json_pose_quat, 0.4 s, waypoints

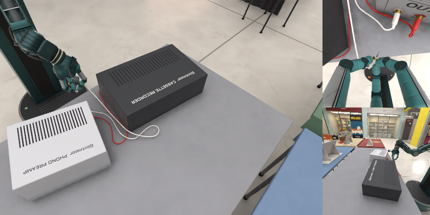R 621 -32 891, 2 1 -100, -61 -79 -2, 4, tips 0 -17 152, 6 3 149, -6 3 149. Base. Camera 1281 -255 1563, -38 48 -79, 73 68 6
{"arm": {"position": [0.621, -0.032, 0.891], "rotation": [0.006, -0.946, 0.323, -0.008], "gripper": 0.004, "thumb": [0.000, -0.017, 0.152], "index": [0.006, 0.003, 0.149], "middle": [-0.006, 0.003, 0.149]}, "base": [0.000, 0.000, 0.000]}

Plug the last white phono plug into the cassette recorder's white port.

{"arm": {"position": [0.625, -0.022, 0.827], "rotation": [0.000, -0.975, 0.221, -0.001], "gripper": 0.033, "thumb": [0.000, 0.017, 0.130], "index": [-0.024, -0.014, 0.118], "middle": [0.024, -0.014, 0.118]}, "base": [0.000, 0.000, 0.001]}
